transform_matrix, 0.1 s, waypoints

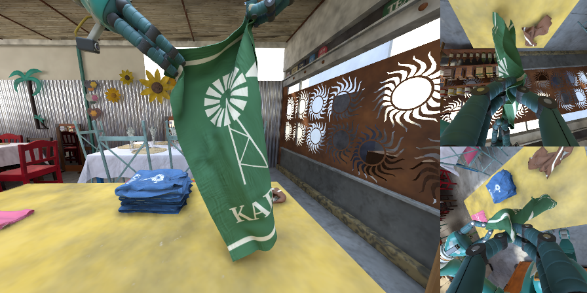R 477 -61 1279, 18 46 -87, -29 -82 -49, 0, tips 0 -7 145, 12 4 147, -12 3 147. L 493 85 1203, 21 -75 -63, 98 13 17, 0, tips 0 1 144, 12 -4 147, -12 -3 147. Base. Head 0 10. Camera 201 0 1099, 98 0 -17, 0 -100 0
right matrix: 0.941 -0.286 0.179 0.477 -0.337 -0.822 0.460 -0.061 0.016 -0.493 -0.870 1.279; gripper: 0.000; thumb: 0.000 -0.007 0.145; index: 0.012 0.004 0.147; middle: -0.012 0.003 0.147
left matrix: 0.047 0.977 0.210 0.493 0.646 0.130 -0.752 0.085 -0.762 0.171 -0.625 1.203; gripper: 0.000; thumb: 0.000 0.001 0.144; index: 0.012 -0.004 0.147; middle: -0.012 -0.003 0.147
base: 0.000 0.000 0.000
head: 0.000 0.174

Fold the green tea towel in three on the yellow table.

right matrix: 0.847 -0.510 0.151 0.482 -0.501 -0.671 0.546 -0.061 -0.177 -0.538 -0.824 1.259; thumb: 0.000 0.018 0.130; index: 0.012 -0.018 0.135; middle: -0.012 -0.018 0.135
left matrix: 0.054 0.967 0.249 0.493 0.729 0.132 -0.671 0.090 -0.682 0.217 -0.698 1.223; thumb: 0.000 -0.021 0.129; index: 0.012 0.017 0.136; middle: -0.012 0.017 0.135
head: 0.000 0.185
